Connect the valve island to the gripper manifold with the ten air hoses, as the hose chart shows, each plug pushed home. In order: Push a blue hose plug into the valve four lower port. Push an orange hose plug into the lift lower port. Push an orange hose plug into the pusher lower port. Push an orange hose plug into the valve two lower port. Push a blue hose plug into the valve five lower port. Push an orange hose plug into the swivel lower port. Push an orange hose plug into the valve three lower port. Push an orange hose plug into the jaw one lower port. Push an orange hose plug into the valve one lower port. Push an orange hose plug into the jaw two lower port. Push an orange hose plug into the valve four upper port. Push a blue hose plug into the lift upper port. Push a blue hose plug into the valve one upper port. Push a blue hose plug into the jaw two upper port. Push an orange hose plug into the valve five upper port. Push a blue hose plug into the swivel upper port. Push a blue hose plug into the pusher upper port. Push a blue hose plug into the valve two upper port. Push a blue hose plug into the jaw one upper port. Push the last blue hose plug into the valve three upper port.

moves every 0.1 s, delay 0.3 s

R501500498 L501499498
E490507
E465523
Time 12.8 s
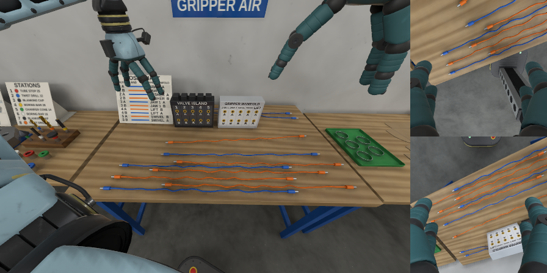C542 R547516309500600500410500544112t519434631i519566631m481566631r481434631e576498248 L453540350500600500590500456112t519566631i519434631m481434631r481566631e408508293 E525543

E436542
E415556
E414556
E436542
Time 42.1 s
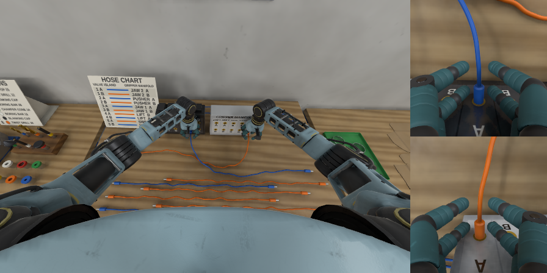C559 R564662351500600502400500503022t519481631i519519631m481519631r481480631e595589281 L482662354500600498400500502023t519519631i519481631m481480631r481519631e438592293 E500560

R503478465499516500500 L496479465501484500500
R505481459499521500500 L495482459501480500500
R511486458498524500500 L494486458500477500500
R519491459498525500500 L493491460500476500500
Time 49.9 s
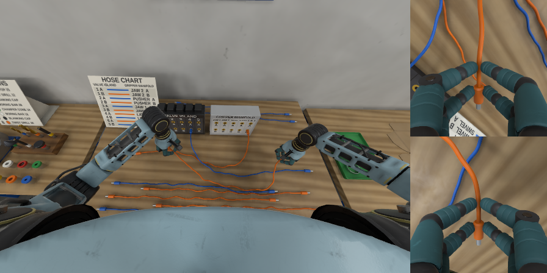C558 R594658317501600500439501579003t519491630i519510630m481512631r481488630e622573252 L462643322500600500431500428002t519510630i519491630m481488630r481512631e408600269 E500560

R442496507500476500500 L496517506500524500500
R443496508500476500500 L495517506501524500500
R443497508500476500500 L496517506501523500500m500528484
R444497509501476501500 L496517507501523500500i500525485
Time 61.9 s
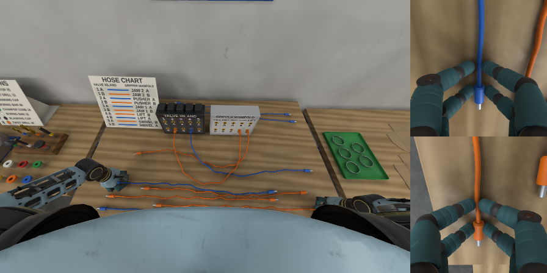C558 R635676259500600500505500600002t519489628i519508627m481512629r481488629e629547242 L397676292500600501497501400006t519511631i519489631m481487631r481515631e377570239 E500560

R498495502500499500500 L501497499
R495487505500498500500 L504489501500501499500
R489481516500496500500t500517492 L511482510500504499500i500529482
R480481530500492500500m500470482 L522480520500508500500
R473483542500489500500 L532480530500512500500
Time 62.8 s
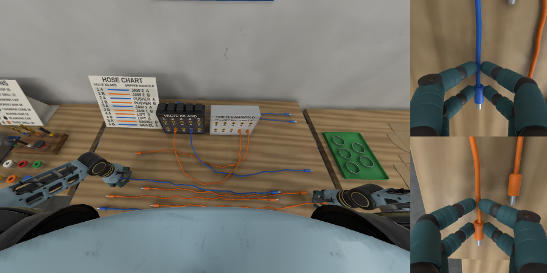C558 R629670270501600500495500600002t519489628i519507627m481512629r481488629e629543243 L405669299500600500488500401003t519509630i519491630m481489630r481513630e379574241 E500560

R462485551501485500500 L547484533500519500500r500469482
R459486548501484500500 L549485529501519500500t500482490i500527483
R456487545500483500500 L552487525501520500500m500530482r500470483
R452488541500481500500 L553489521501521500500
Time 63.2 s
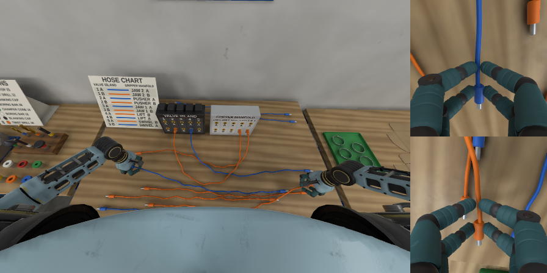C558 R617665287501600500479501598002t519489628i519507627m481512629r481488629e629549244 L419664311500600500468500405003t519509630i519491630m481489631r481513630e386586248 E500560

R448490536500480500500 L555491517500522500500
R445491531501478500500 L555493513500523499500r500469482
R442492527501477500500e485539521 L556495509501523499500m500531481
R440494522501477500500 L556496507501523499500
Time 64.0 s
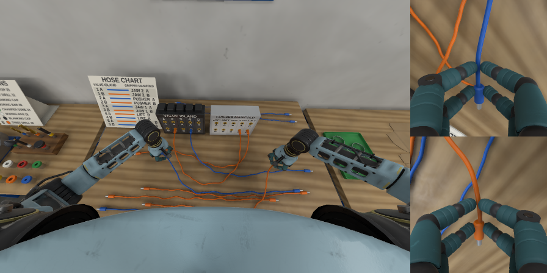C558 R584658312501600500438500578002t519490628i519507627m481512629r481488629e621575254 L454658322500600501427500432003t519509630i519491630m481489631r481513630e405599266 E500560

R438496515501476500500 L555497506500523499500
R439496516500476500500t500517491m500469481 L553497507501523499500
R440496516500476500500i500475485 L551498508501522500500
R446498520501475500500 L544500513501522500500
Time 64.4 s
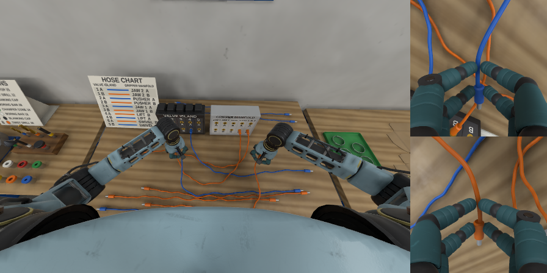C558 R564657317501600501419500558002t519490628i519507627m481512630r481488629e612586263 L473657324500600501412500453003t519509630i519491630m481489631r481513630e416602275 E500560

R456502525501475500500 L534504521501523500500
R470508533501476500500 L522509530501522499500
R485514542500477500500 L510514539501521499500
R495515544501480501500 L503514541501517499500
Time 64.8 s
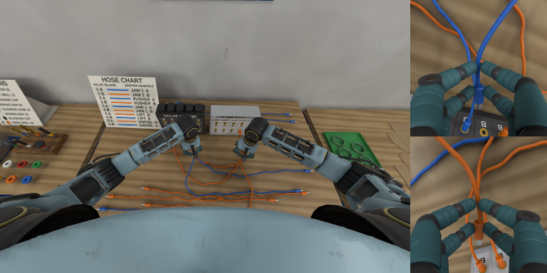C559 R545657324501600501406500533001t519490628i519507628m481512630r481488629e600592274 L489657328500600501403500477002t519509630i519491630m481489631r481513630e429601282 E500560

R500511542501487501500 L500510538501511499500
R502506531501493501500 L499505528501506500500
R502502518501497500500 L498502516
L498500506
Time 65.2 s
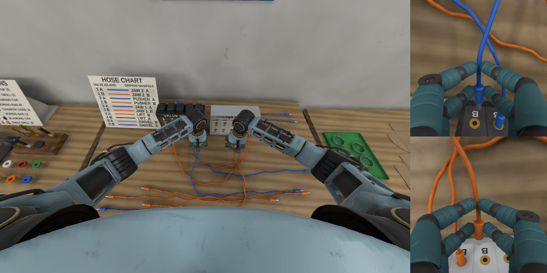C559 R540661337500600501400500508001t519490628i519507628m481512630r481488629e590592282 L494662340500600501400500500002t519509630i519491630m481489631r481513630e438596289 E500560

hold
hold
hold
R500500504 L500500504
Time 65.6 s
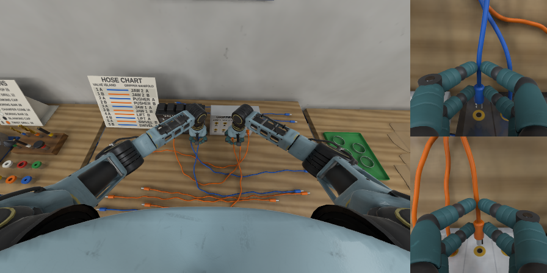C559 R540662343500600501400500504001t519490628i519507628m481512630r481488629e588591284 L493663345500600501400500504002t519509630i519491630m481489631r481513630e440595291 E500560

R500501509 L501500508500501500500
R500500510 L501500510
R500500509 L500500508
R500499507 L499499507
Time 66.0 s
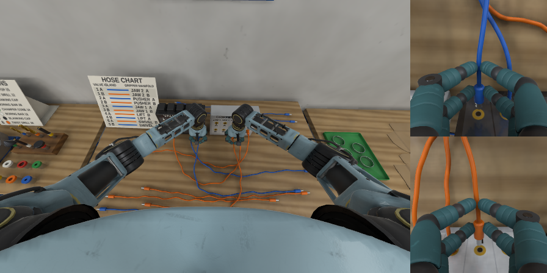C559 R541662344500600502400500504001t519490628i519507628m481512630r481488629e587591285 L494663346500600502400500504002t519509630i519491630m481489631r481513630e441594291 E500560

R499499506 L500499506
R500499506 L499499506
R500499505 L500499505
hold
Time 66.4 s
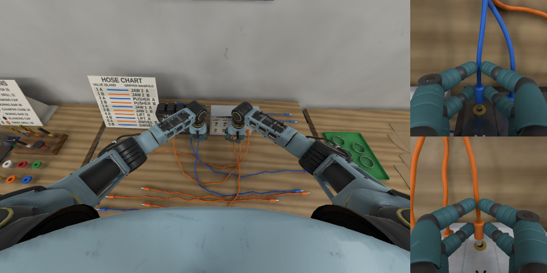C559 R541663347500600502400500504001t519490628i519507628m481512630r481488629e585591286 L494663349500600501400500505002t519509630i519491630m481489631r481513630e443593292 E500560

L500499502
hold
hold
R500499503500501500500 L500499505499500500500
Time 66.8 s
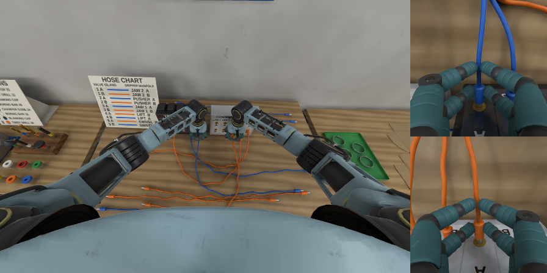C558 R541663349500600502400500504001t519490628i519507628m481512630r481488629e584591288 L494663351500600501400500504002t519509630i519491630m481489631r481513630e445592294 E500560

R500499506500502500500 L500499508497500500500
R500498512 L500499512
R501499516r500531481 L500499515
R501499515501501500500 L500499516
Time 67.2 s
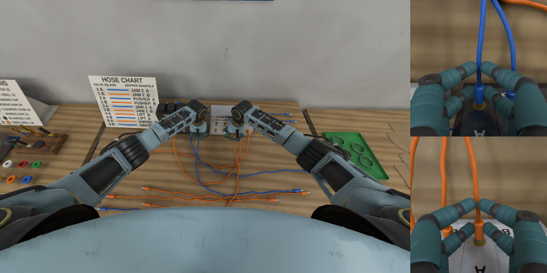C558 R541663350500600502400500504001t519490628i519507628m481512630r481488629e584590288 L494663352500600501400500504002t519509630i519491630m481489631r481513630e445592294 E500560

R501499515 L500500514
hold
R501499511 L500500510
R500499504 L500500505
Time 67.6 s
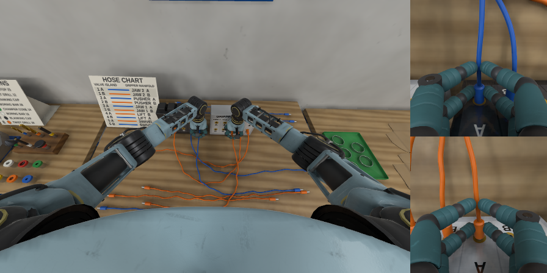C558 R541663354500600501400500505001t519490628i519507628m481513630r481489629e580590292 L494663356500600498400500504002t519509630i519491630m481489631r481513630e452588299 E500560

R500499498 L500500499
R500500497 L500500498
Ri500475484 L499500498
R500499498
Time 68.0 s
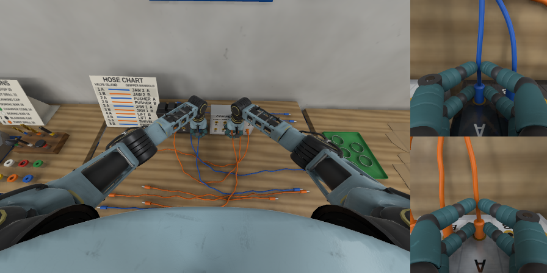C558 R541663354500600502400500506001t519490628i519507628m481513630r481489629e581590292 L494663356500600498400500504002t519509630i519491630m481489631r481513631e450589298 E500560

hold
hold
hold
Rt500516493i500478487m500471483r500528484 Lt500484492i500524486m500527484r500472485
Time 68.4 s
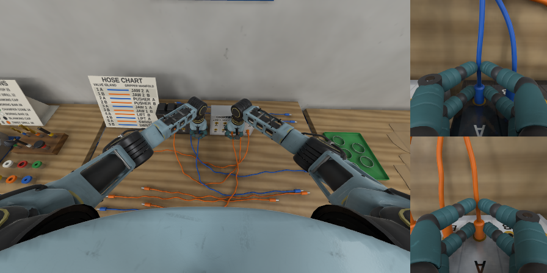C558 R541663352500600502400500506001t519490628i519507628m481513630r481489629e582590289 L494663354500600499400500505002t519509630i519491630m481489631r481513631e448590295 E500560

Rt500506498i500490496m500484493r500515493 Lt500494497i500512494m500514493r500485493
Rt500496502i500506502m500500499r500499500 Lt500505500i500496500m500498499r500500499
Rt500491502i500512503m500506501r500493501 Lt500510501i500490501m500492500r500506500
Rt499490502i500513503m500506501r500492501 Lt500510502i500489502m500492501r500506501
Rt500494501i500509502m500506501r500493501 Lm500493501r500506501
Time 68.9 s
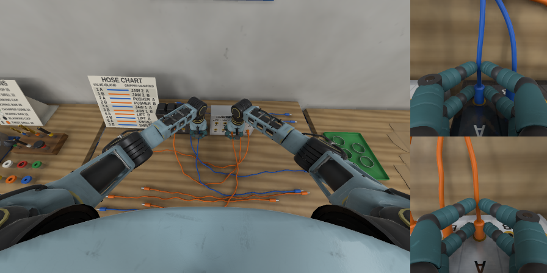C559 R541663352500600502400500506003t519489629i519508628m481514630r481488630e583590288 L494663353500600499400500505004t519510630i519491630m481488631r481514631e448590295 E500560

Rt500499501i500503501m500503501r500497501 Lt500502501i500497501m500497501r500502501
Rm500501500
Rm500499500 Lt500499500m500501500r500499500
hold
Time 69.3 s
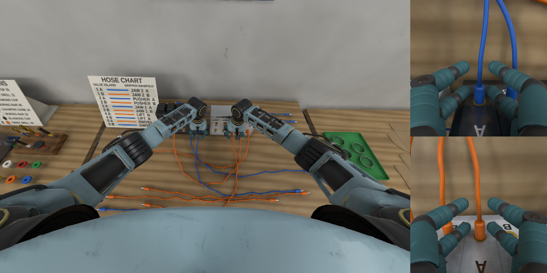C559 R541663351500600502400500506023t519481631i519519631m481520631r481480631e583590288 L494663353500600499400500505023t519520632i519481631m481480631r481520631e448590295 E500560

R500495497 L499495497
R500487493 L499487494
R500480485500504500500 L499480486500497500500
R500476474499509500500e520497492 L497477475500492500500
R502478464499515500500 L495478465500485500500
R504481457498520500500 L492482458500480500500
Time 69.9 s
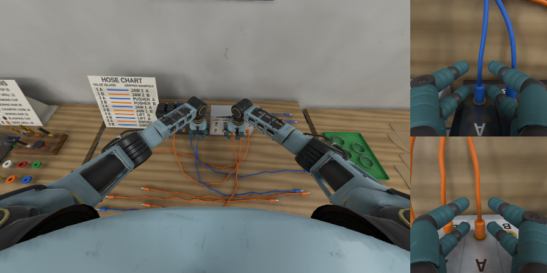C559 R541660350500600502400500506022t519481631i519519631m481519631r481480631e585590287 L494661352500600499400500504022t519519632i519481631m481481631r481519631e445591294 E500560

R510486455498523500500 L489486456500477500500
R519491455498524500500 L484491456500476500500
R529496457499524500500 L478496458500476500500
R538501458499524500500 L472500460499476500500
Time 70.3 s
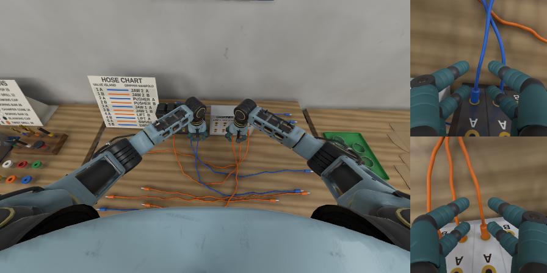C559 R542653339500600502403500523022t519481631i519519631m481519631r481480631e594590281 L492654342500600500401500488022t519519632i519481631m481481631r481519631e434597288 E500560

R544504459499524500500 L468503462499475500500
R547505460499524500500 L466505463499475501500
R548505461499524500500 L465506464499475501500e466505468
R549505462499524500500 L464507464499476501500
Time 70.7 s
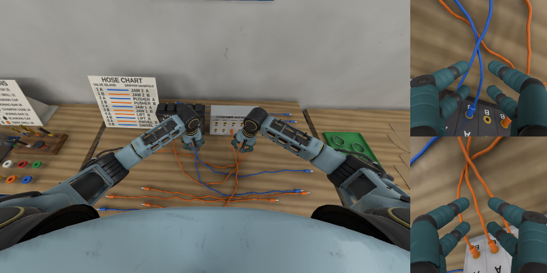C559 R551652326500600501413499549022t519481631i519519631m481519631r481480631e606588269 L485652329501600501408501461022t519519632i519481631m481481631r481519631e424602279 E500560

R549506463499524500500 L463507464499476500500
R550506463499524499500 L463507464499476500500
R550506463499524499500 L463506465500475500500
R550505462499524500500 L463506465500475500500
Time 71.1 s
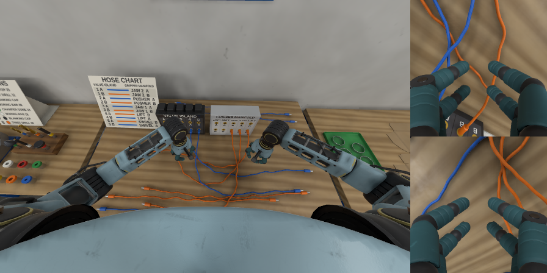C558 R567654313500600501429499571022t519481631i519519631m481519631r481480631e618580256 L473654318500600500422501437022t519519632i519481631m481481631r481519631e412603268 E500560

R550505463500524500500 L463506466499476500500
R550505463500524500500 L463506466499476501500
R550506463500523500500 L463506466499476501500
R550508464500522500500 L462507465500476501500
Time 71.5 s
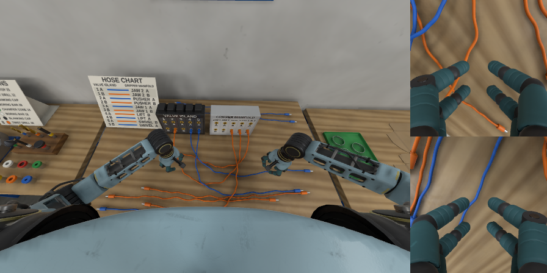C558 R583657301500600500451500587022t519481631i519519631m481519631r481480631e626564247 L461656307501600501443501418022t519519632i519481631m481481631r481519631e401601255 E500560

R550511464500521500500 L461512464500477500500
R549517465499518499500 L460518464500479500500
R543520468499514499500 L464522467500483500500
R535521474500510499500 L470523473500488500500
